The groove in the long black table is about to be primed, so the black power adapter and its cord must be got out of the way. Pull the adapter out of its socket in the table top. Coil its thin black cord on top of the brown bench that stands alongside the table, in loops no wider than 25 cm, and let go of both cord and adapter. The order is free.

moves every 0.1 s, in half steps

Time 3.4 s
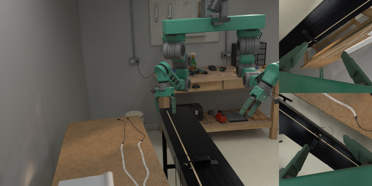C516 R529640631502597477422516560104e566622720 L622626572447585502438463431104e664605660

hold
E508500
E527500
E556501
E588502
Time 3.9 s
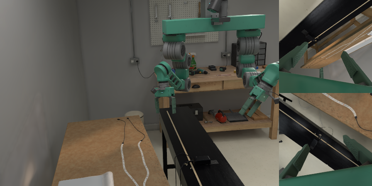C516 R529640631502597477422516560104e566622720 L622626572447585502438463431104e664605660

E618502
E642503
E658503
E663503
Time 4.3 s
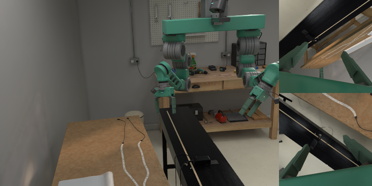C516 R529640631502597477422516560104e566622720 L622626572447585502438463431104e664605660

E660503
E647502
E626502
E599502
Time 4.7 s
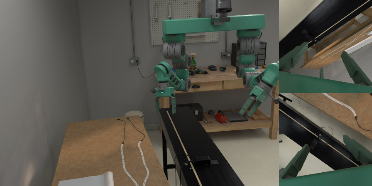C516 R529640631502597477422516560104e566622720 L622626572447585502438463431104e664605660

E565501
hold
hold
hold
